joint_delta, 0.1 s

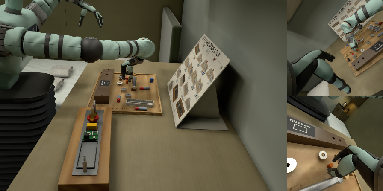R joints 96 25 -76 49 -85 99 59, 559 6 853, 0 0 -100, -63 77 0, 13, tips 13 21 104, 13 57 105, 5 37 62. L joints 138 78 -82 140 126 -101 123, 384 132 1084, 0 0 -100, -100 0 0, 81, tips 13 10 103, 18 -89 104, 3 -90 105. Torso joints 168. Base. Camera 474 -1218 1327, 13 90 -41, 99 -12 5

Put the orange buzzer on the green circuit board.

R495495498494499495496500t500500500i500500500m500500500 B500500500
